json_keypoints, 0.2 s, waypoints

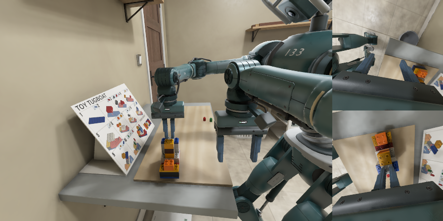R 485 31 122, 1 0 -100, 100 -2 1, 12. L 300 193 137, 0 1 -100, 100 -2 0, 72. Base. Camera 437 571 401, 9 -94 -32, -99 -7 -7
{"right": {"points": [484.2, 30.6, 242.2, 469.5, 31.5, 122.0, 501.1, 30.8, 122.3]}, "left": {"points": [300.2, 191.7, 257.2, 346.4, 191.4, 137.3, 254.6, 193.7, 137.1]}, "base": [0.0, 0.0, 0.000]}

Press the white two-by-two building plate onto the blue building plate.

{"right": {"points": [485.2, 31.1, 237.7, 469.4, 31.1, 117.7, 501.2, 30.4, 117.7]}, "left": {"points": [301.6, 191.8, 256.8, 347.5, 191.6, 136.8, 255.7, 193.8, 136.8]}}
